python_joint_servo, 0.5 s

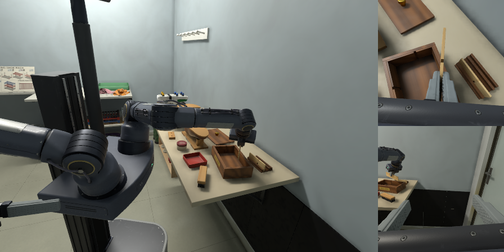R joints -17 -61 -77 108 19 74 68, 174 -481 1091, 91 42 -7, 42 -89 16, 110. L joints -52 92 -93 71 38 69 69, 591 180 939, 12 61 -78, 98 -19 0, 4. Torso joints 503. Base. Camera 418 -653 1358, -10 92 -38, 99 12 5
right.servo_j([-0.292, -1.058, -1.346, 1.878, 0.326, 1.300, 1.182])
right.gripper.move(0.110)
left.servo_j([-0.907, 1.599, -1.622, 1.232, 0.661, 1.206, 1.205])
left.gripper.move(0.004)
torso.move(0.503)
base.move(0.000, 0.000, 0.000)

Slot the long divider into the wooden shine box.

left.servo_j([-0.829, 1.626, -1.654, 1.079, 0.647, 1.500, 1.547])
left.gripper.move(0.000)
